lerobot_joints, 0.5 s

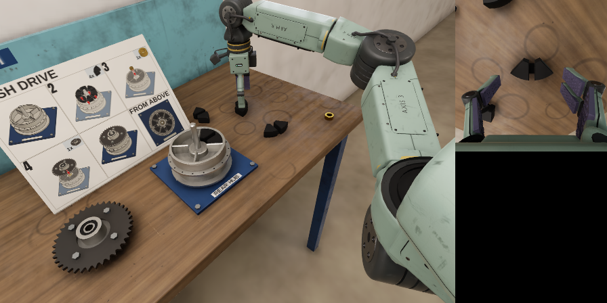R joints 47 106 -85 73 -76 99 -27, 815 -93 57, 0 0 -100, 82 -57 0, 99. Torso joints 594. Base. Camera 184 275 492, 67 -31 -67, -50 -86 -10
{"j1.pos": 47.2, "j2.pos": 106.0, "j3.pos": -84.7, "j4.pos": 73.2, "j5.pos": -75.9, "j6.pos": 99.4, "j7.pos": -27.1, "grip.pos": 82, "t1.pos": 594.0, "forward.pos": 0.0, "left.pos": 0.0, "turn_left.pos": 0.0}

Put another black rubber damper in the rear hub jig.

{"j1.pos": 47.4, "j2.pos": 105.2, "j3.pos": -85.3, "j4.pos": 74.3, "j5.pos": -76.6, "j6.pos": 98.3, "j7.pos": -26.6, "grip.pos": 75, "t1.pos": 594.0, "forward.pos": 0.1, "left.pos": 0.0, "turn_left.pos": 0.0}
